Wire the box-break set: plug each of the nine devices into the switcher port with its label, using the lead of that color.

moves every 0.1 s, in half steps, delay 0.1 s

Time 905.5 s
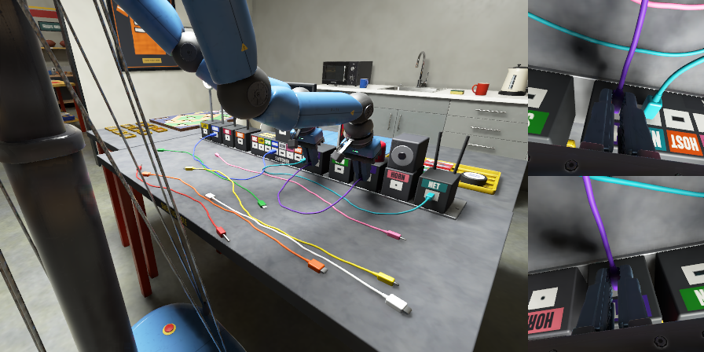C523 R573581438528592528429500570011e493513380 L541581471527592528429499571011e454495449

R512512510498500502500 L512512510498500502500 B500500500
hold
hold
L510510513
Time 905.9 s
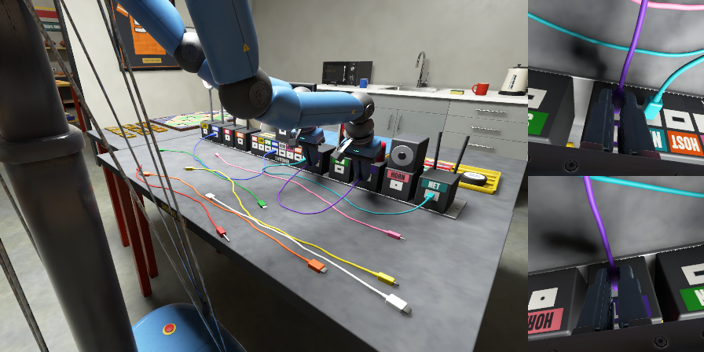C523 R573581438527592527429500570011e492513380 L541581471525593527429499570012e454495449

hold
hold
R507508507 L507508507498500500500 B500500500
hold
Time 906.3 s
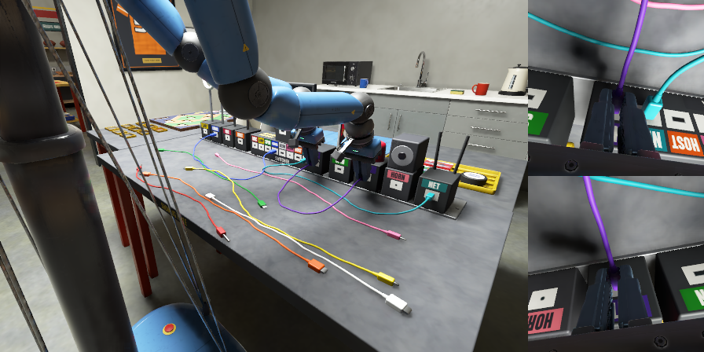C523 R573581438527592528429500570011e492513380 L541581471526593526429499570011e454496449

hold
hold
hold
R505504503 L505504503
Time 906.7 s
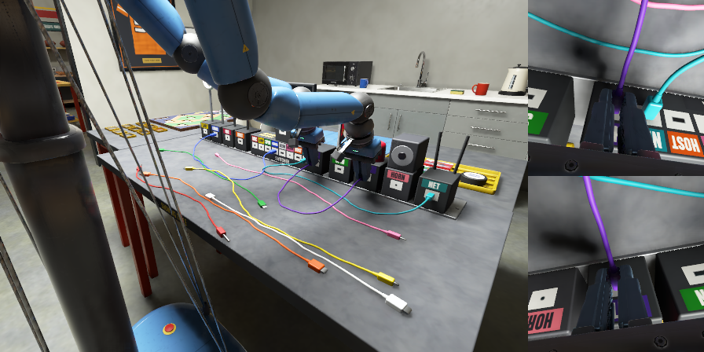C523 R573581438527592528429500570011e492513380 L541581471526593526429500570011e454496449

hold
hold
hold
R505504503500500500511 L505504503500500500511
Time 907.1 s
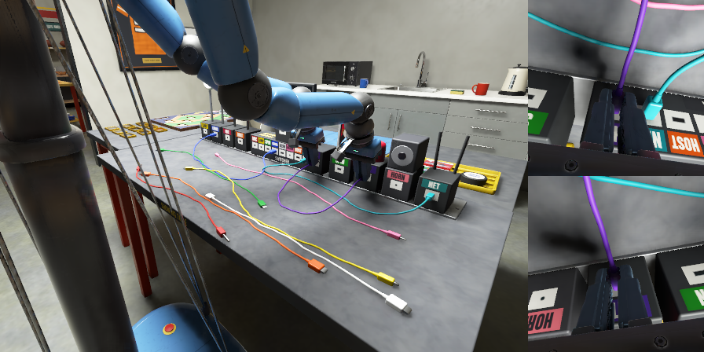C523 R573581438527592528429500570011e491514380 L541581471526593526429500570011e453497449

hold
hold
hold
hold
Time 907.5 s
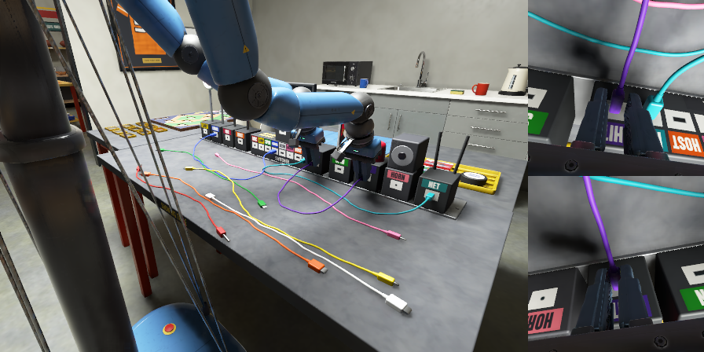C523 R573582438527592528429500570019e491514380 L542582471526593526429500570022e453496449

hold
R500498500 L502500502
R500490500 L503494504502500500500
R499478496500504500500 L498482502502500498500
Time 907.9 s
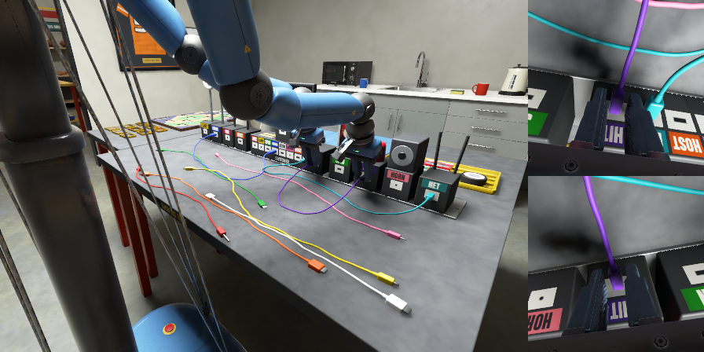C523 R574581439527592528429500570022e492514380 L542582471525593526429499571023e453496449

R493460481500510500500 L490460499502498498500
R489454467500518500500 L470452502502492498500
R490466459500528498500 L440464515502482498500
R493480454500534498500 L422478530502474500500
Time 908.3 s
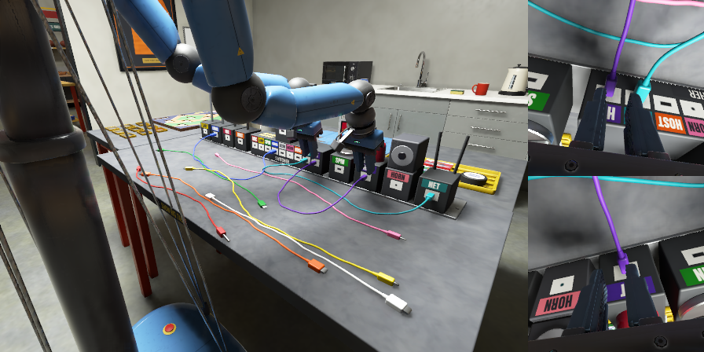C523 R573574434530592525437500578022e488515377 L538574472525593528426500567022e446501448

R497488456500534500500 L416488537502470500500
R500492458500534500500 L417492541502468500500
R499494456500536498500 L417494541500468500500
R499492456500536498500 L419494540500470500500
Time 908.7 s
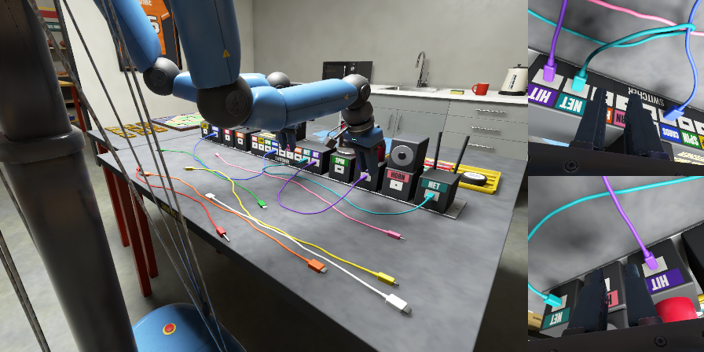C523 R572571424536592516460500591022e483516374 L519571480519592534413500549022e431510449

R497496456500534500500 L419494540502470500500
R498498458500534500500 L421496542502470500500
R498502458500534498500 L424502544502470500500
R500506460500534498500 L426506545502470500500
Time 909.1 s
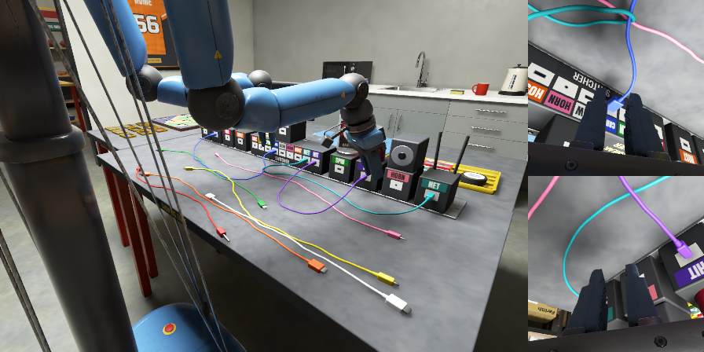C523 R572570414540592506485500599022e479516371 L502570489511592538404501528022e419514449

R502508461500536500500 L426508547502470502500
R502512459500536500500 L428510549502470502500
R502514459500534498500 L431514551502470500500
R500516460500534498500 L431518551502468500500
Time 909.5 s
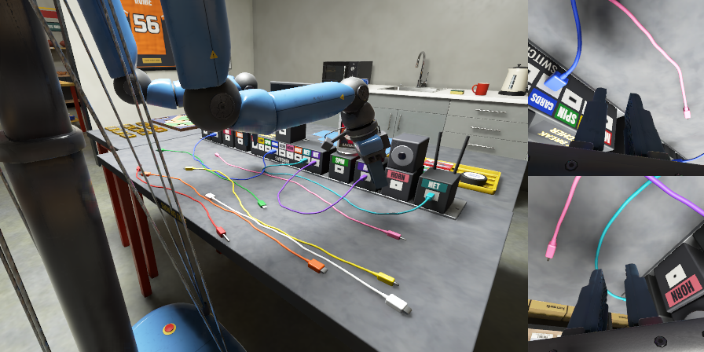C523 R572572405541591495512500599022e478516370 L486572500502592540400500505022e410515449

R498518462500534500500 L433518552502470500500
R500518462500534500500 L433520554502470500500
R503520463498536500500 L435522554502470500500
R503524463498536500500 L437524554502470502500
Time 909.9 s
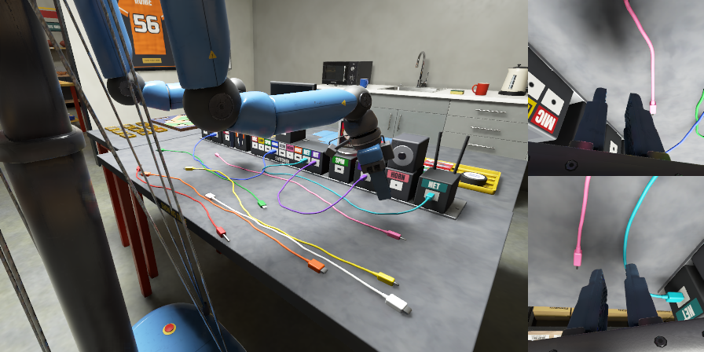C523 R572576396538591485538500592022e478516370 L471576512493591541402501482022e405516449

R503524463500534498500 L438526556500470502500
R501524464500532498500 L441524553502472500500
R501522467500530500500 L448522546502474500500
R500518474500526500500 L459518536502480502500
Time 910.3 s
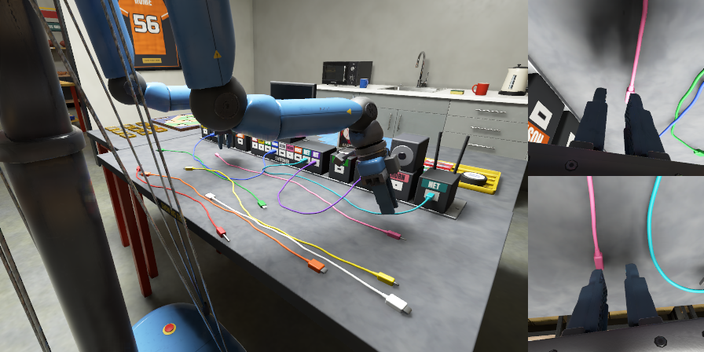C523 R572582388534591475560500580022e480516371 L457582523484591539408501460022e405516451

R501512480498518500500 L471510524500486502500
R501506490498510500500 L484506513500492500500
R499502496
hold
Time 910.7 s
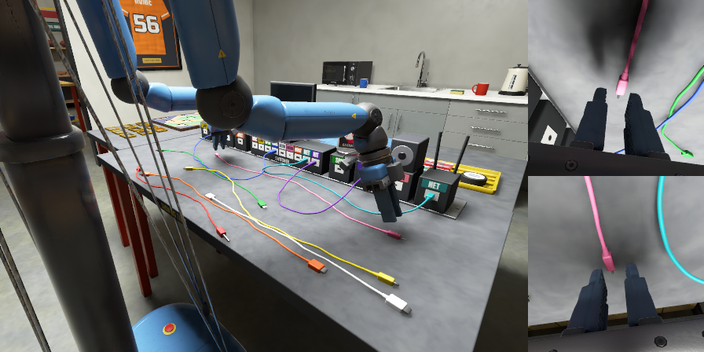C523 R573584385530591470570500572022e483516372 L452584528480591537412501452022e406516453

hold
hold
hold
R501508496 L496506503
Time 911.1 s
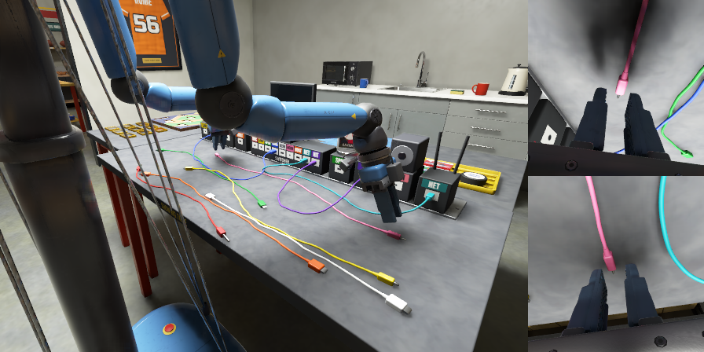C523 R573584385530591470570500572022e483516372 L452584528480591537412501452022e406516453

R502516490 L491516505500500502500
R502524488500498500500 L489524506
R502530488 L490528503
R501528492 L494528503
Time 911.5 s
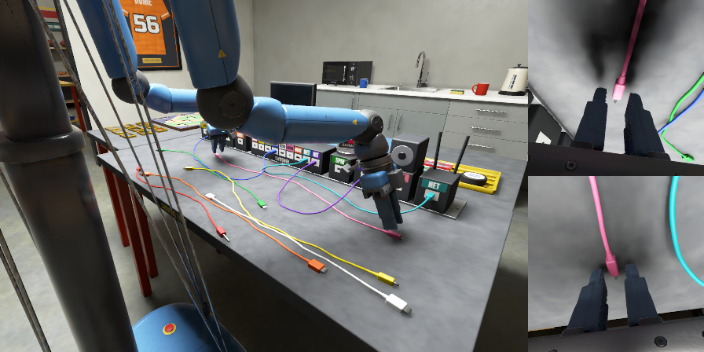C523 R573589383530591471569500572022e483516371 L450588529479590537412500452022e406516453

R500520498 L498522500
R500510500 L500510500
hold
L500500500500498500500
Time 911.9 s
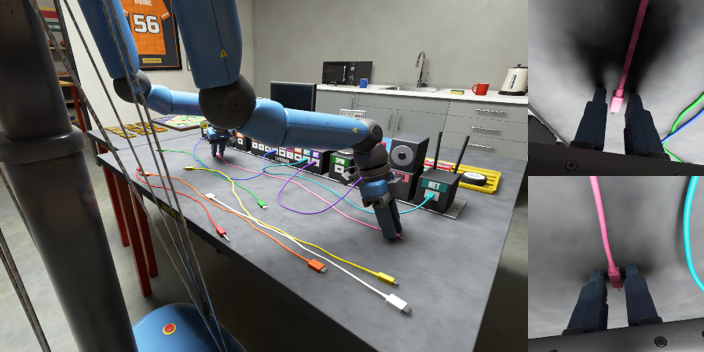C523 R573592382530591471569500572022e484516372 L450592530480590537412500452022e407515454

hold
R500500500
R500500500502500498478 L500500500500500500478
hold
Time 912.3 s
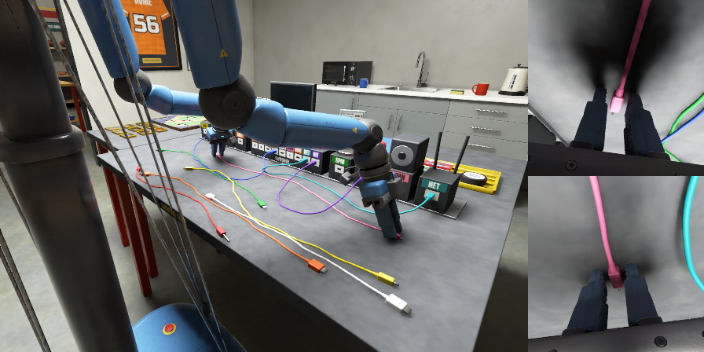C523 R573592382531591471569500573022e484516372 L450592529479590537413500451022e407515454

R498500500500500500500
hold
hold
hold
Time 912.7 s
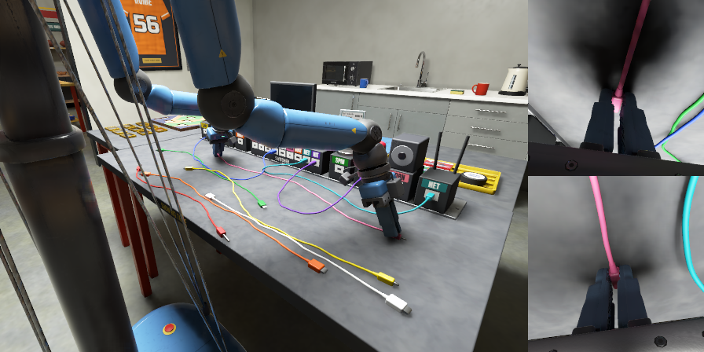C523 R573592382531591471569500573011e483516371 L450592530479590537413500451011e407515454

R500498500 L500496498
R502488500 L500486500
R502472502 L502474502
R505448505500498500500 L507450503500502500500
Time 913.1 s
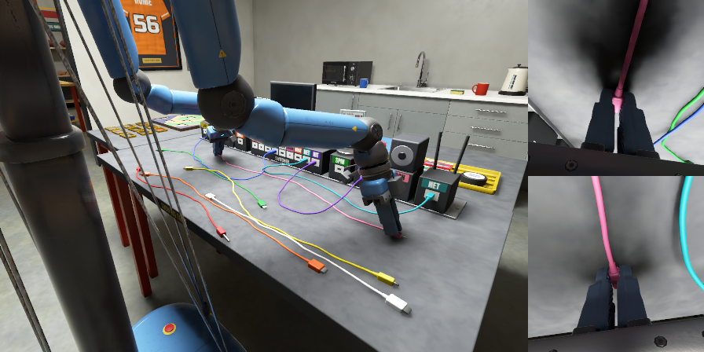C523 R573591382531591471569499572010e483516371 L450590530479590537413500451010e407515454

R505428509500494500500 L512428500500506500500
R506422513500482500500 L521420491498514500500
R506428515498472500500 L527426478498522500500
R504442516498468500500 L530442469498528500500
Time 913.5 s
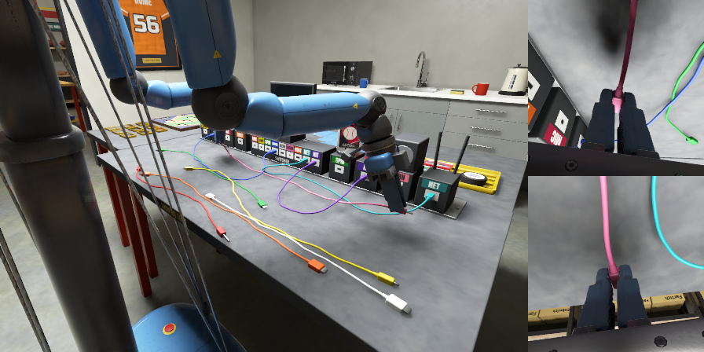C523 R575575385534590474561499579010e481516371 L454575528482591538409500458010e405516452

R504458516500466500500 L529460465498530500500
R504468516500464500500 L531468465498530500500
R502472516500464500500 L531474465498528498500
R503478518500466500500 L535480464498528498500
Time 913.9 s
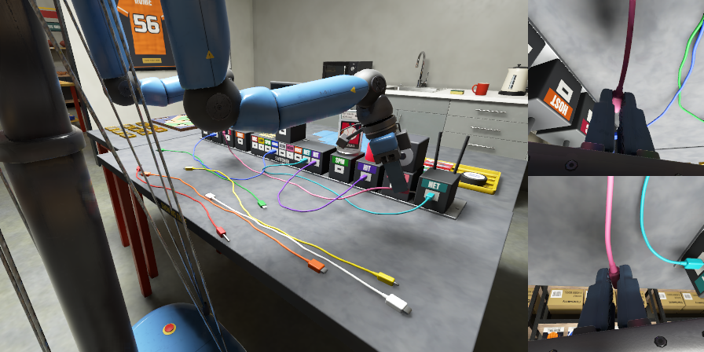C523 R575566388539590484538500592010e478516369 L460566521491591540402499480010e402516449

R505484521500466500500 L539484464498530500500
R506488523500466500500 L545488463498530500500
R506492523500466500500 L547492463498528498500
R508496525500464500500 L551498462498528498500
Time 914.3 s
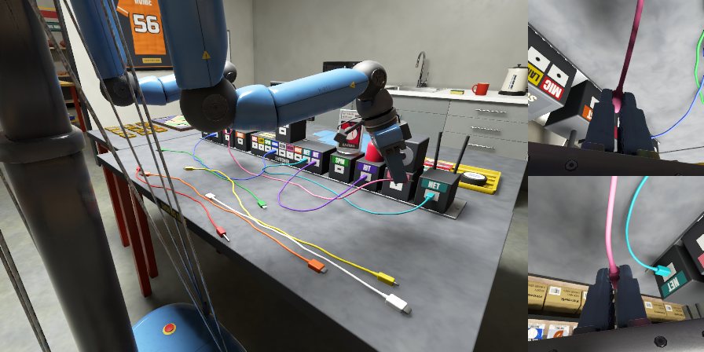C523 R576563393542590494513500599010e477516369 L469563513501592540400500502010e401516447

R508500527500464500500 L553500464498530500500
R508502527500466500500 L555502463498530500500
R508504529502466500500 L557506463498530500500
R507508531502464500500 L559508463498530500500
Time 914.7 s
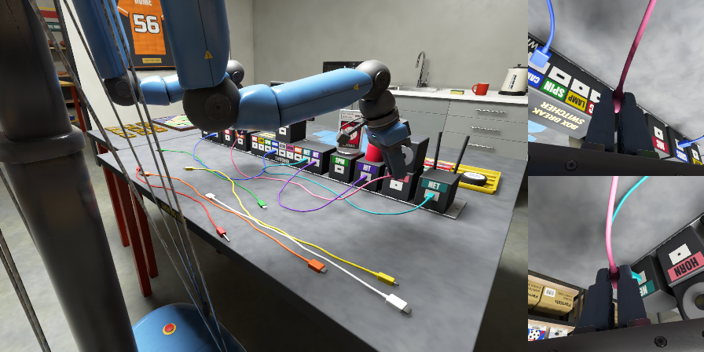C523 R578563399542590506486500599010e478516369 L481563504509592538403500524010e404516448

R509510531500464500500 L561510461498530500500
R509510531500466500500 L563512460498528498500
R509512531500466500500 L561512463498528498500
R509514531500464500500 L561512463498530500500
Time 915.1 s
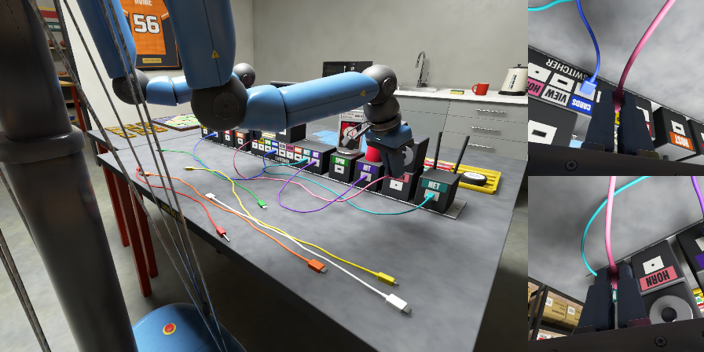C523 R580566407538590518457500590010e482516370 L497566495518593533412500548010e411515449

R509512531500464498500 L563512460498530500500
R507512531500466500500 L561512463498528500500
R508514529500470500500 L556516467498526500500
R509522523500476500500 L545524475498520500500
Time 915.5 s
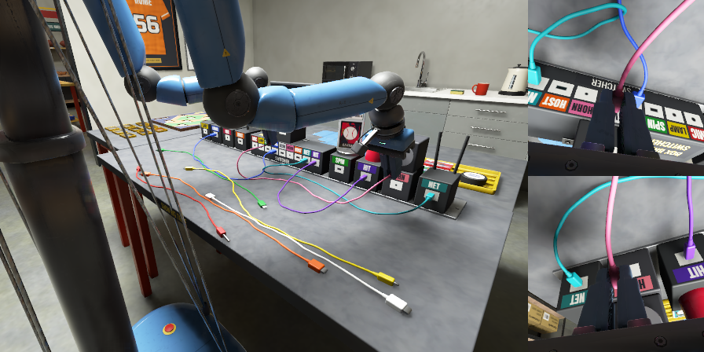C523 R582569414533590528435500576010e487515372 L510569487524593527425500566010e419514450

R509532519500484500500 L534530487500514500500
R508536515500492500500 L522536499500508500500
R508538513 L513540506
R507534509 L507536507
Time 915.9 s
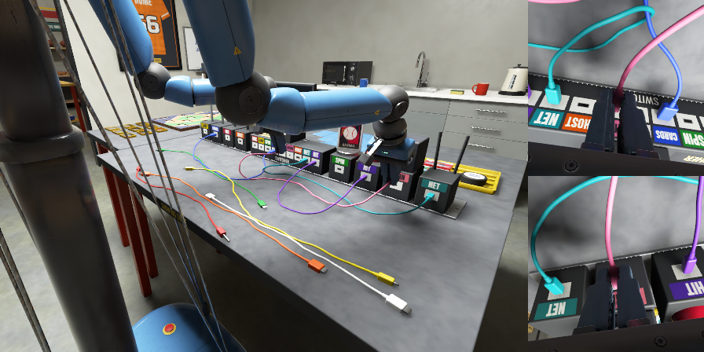C523 R584577417530590530429500571010e491514374 L516577486525593525429500571010e424512451

R505528505 L505528505
R502514502
R500502500 L500502500
hold
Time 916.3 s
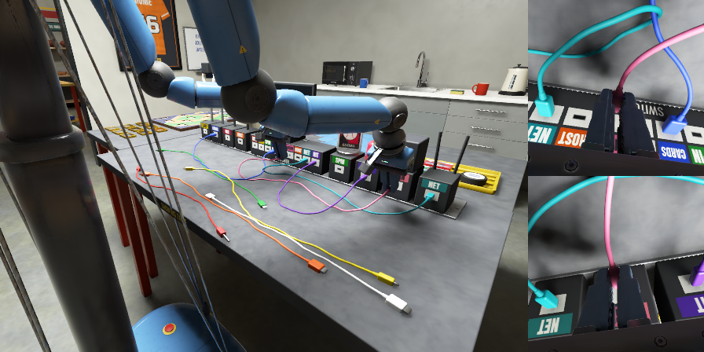C523 R585581418531590530429500571010e493514374 L517581486525593525429500571010e426511451

hold
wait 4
R500500498
hold
hold
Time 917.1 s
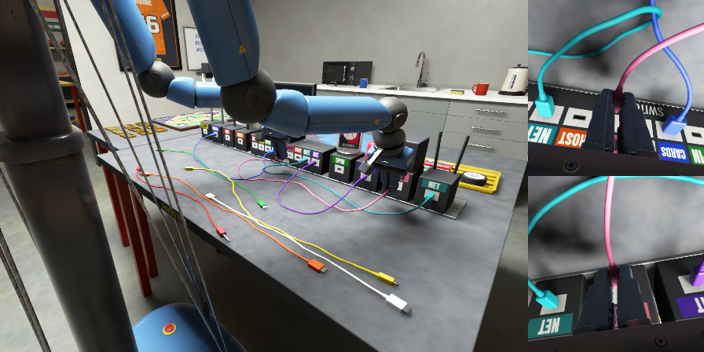C523 R585581418531590530429500571010e493514374 L516581486525593525429500571010e426511451

hold
R500500502 L502500502500500498500
R503500506 L505500505502500498500
R505500507 L507500507504500497500
R505500505498498502500 L509498507503500495500
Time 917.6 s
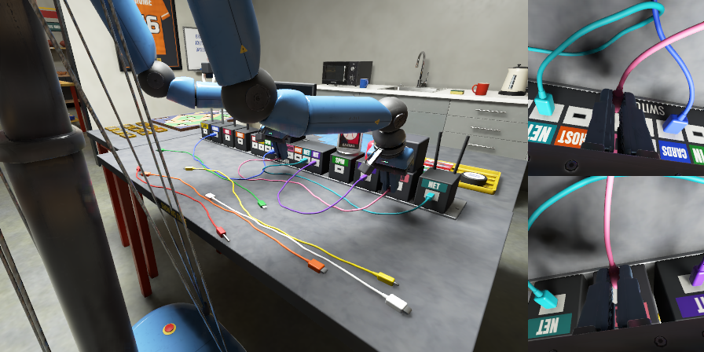C523 R586581419530590530429500571010e494514375 L517581487526593527429500571010e426511452

R507500505 L507500507
R507500507 L507500509502500498500
R507498507 L507498509
R507498507 L507498507
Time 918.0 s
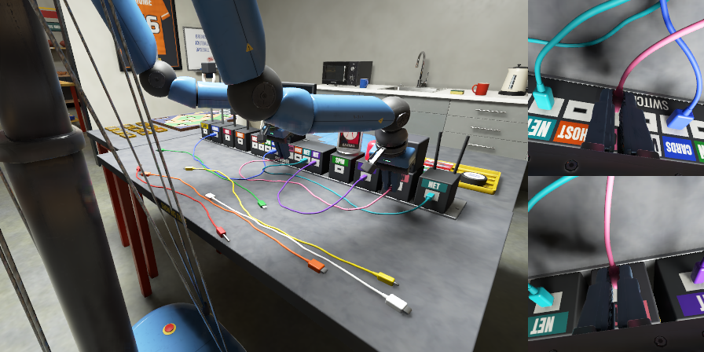C523 R587581420529591530429500570010e496513376 L519581489528592528429500571010e427511452

R507500509 L509500509
R510500511 L512502512
R512498512 L512502512
R514498514 L514502512
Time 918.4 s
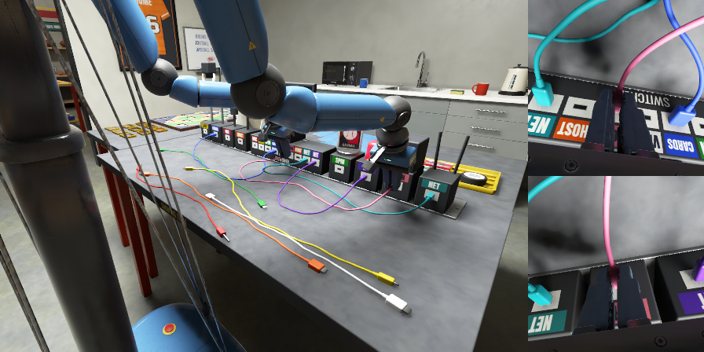C523 R588581421529591529429500570010e498512377 L520581490528592528429500571010e428510453

R515500516 L514502512
R515500516 L516502516
R517500518 L519502517
R519500521 L521502521
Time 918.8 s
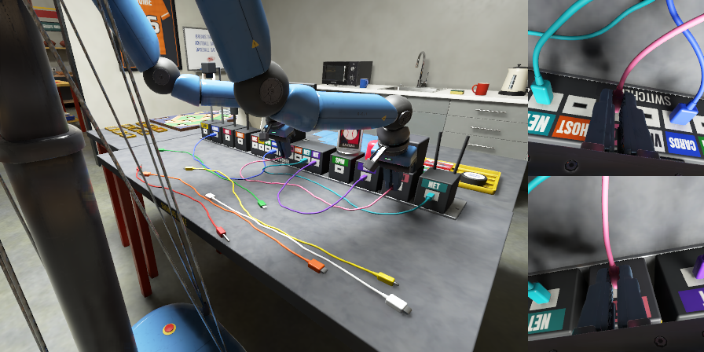C523 R588581422528592528429500570010e500512378 L521581490527592527429500571010e431509454

R524500523 L524502523
R526500524 L526502524
R524500525 L528502526
R526500526 L530502528
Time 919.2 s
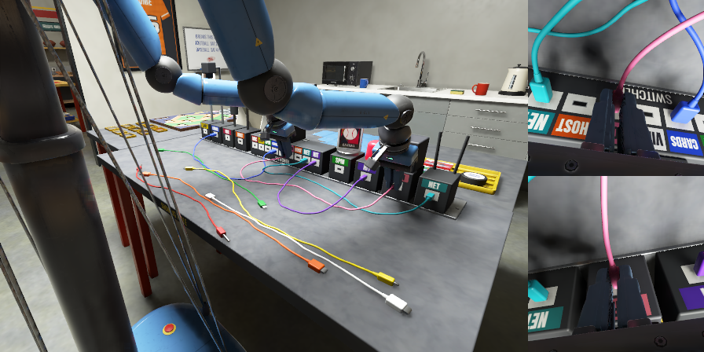C523 R589581422528592528429500570010e501511378 L521581491527593526429500571011e432509454

R529500530 L533502531
R533500533 L537500533
R510510511498500502500 L510510511498500502500 B500500500
hold
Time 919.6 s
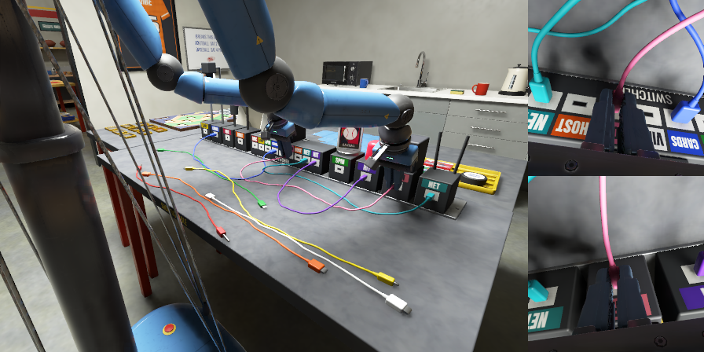C523 R589581422527592527429500570010e502511379 L521581491525593526429500571010e433508455

R510510511500500500500 L510510511500500500500
L510510511
hold
hold
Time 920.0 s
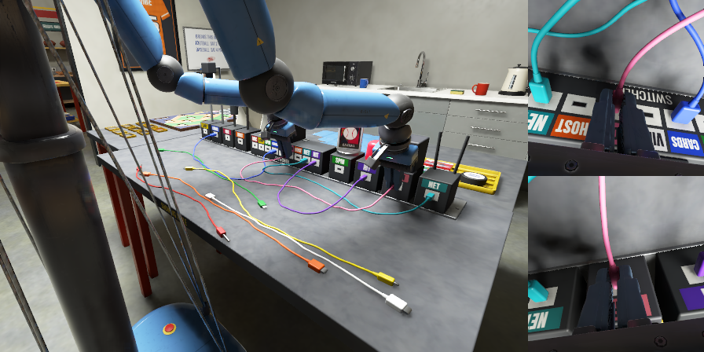C523 R589581422527592527429500570010e502511379 L521581491525593526429500571010e433508455

hold
hold
hold
hold
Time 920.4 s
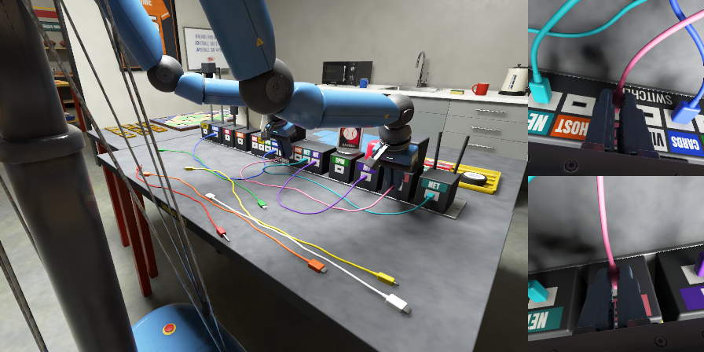C523 R589581422527592527429500570010e502511379 L521581491525593526429500571010e433508455

hold
hold
hold
hold
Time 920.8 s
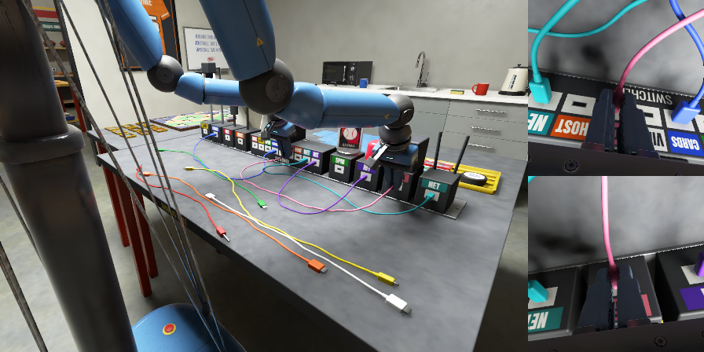C523 R589581422527592527429500570010e502511379 L521581491525593526429500571010e433508455

hold
hold
R505506505 L505504505
hold
hold
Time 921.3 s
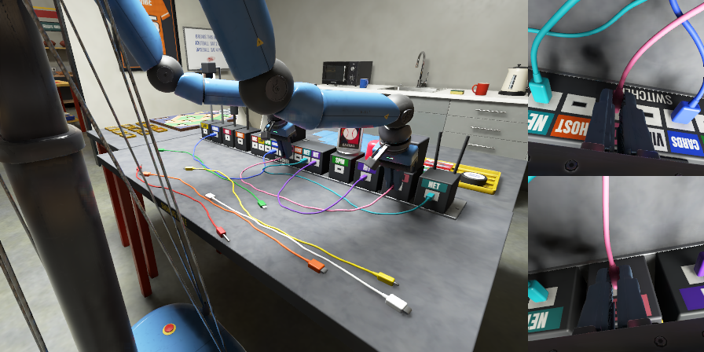C523 R589581422527592527429500570010e501511378 L521581491525593526429500571010e432509454

hold
R502502502 L502502502
hold
hold
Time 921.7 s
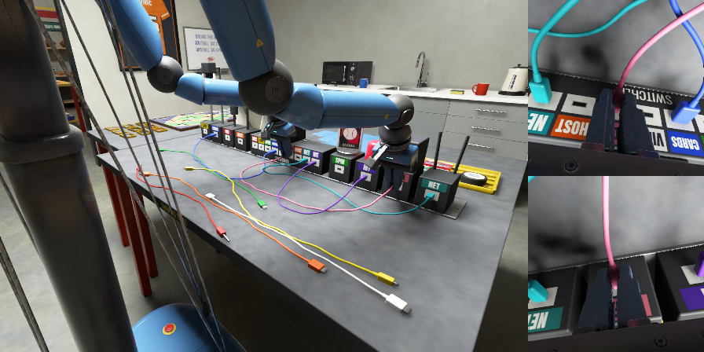C523 R589581422527592527429500570010e500511378 L521581491525593526429500571010e432509454

hold
R500500500 L500500500
hold
hold
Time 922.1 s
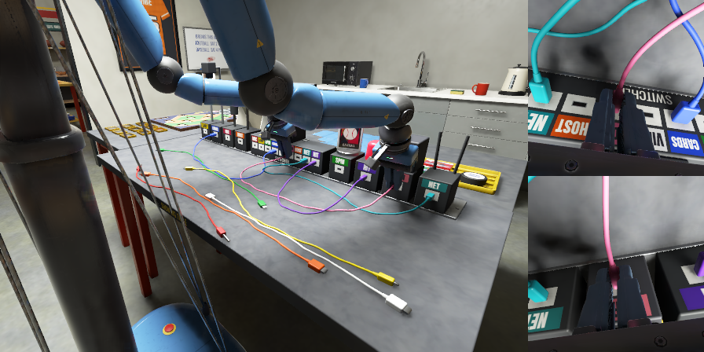C523 R589581422527592527429500570010e501511378 L521581491525593526429500571010e432509454

hold
hold
R500500500500500500512 L500500500500500500512
hold
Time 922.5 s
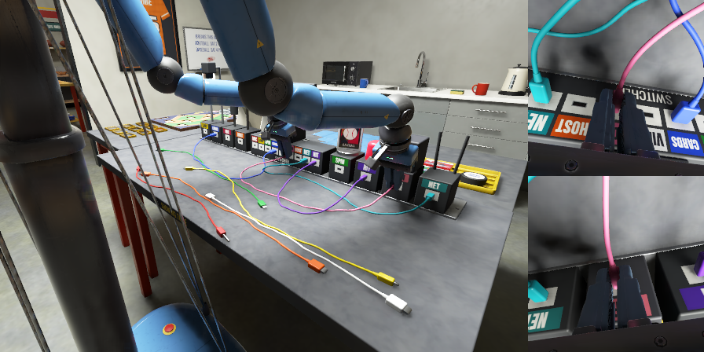C523 R589581422527592527429500570010e500511378 L521581491525593526429500571010e431509454

hold
hold
hold
hold
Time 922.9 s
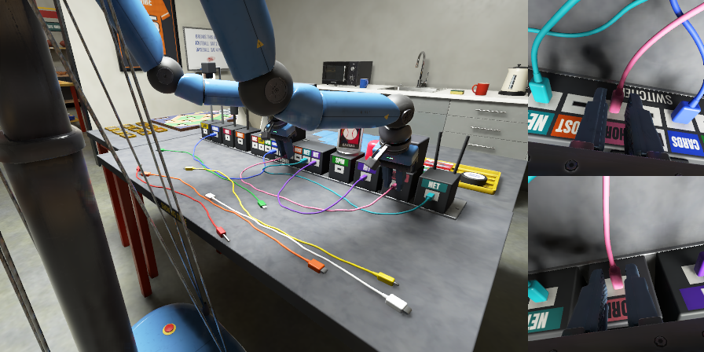C523 R589581422527592527429500570022e500511378 L521581491525593526429500571022e431509454

R500498502 L500496500
R505496505 L502488502
R502484500 L492474499500494500500
R492466489500502500500 L477458493500484500500
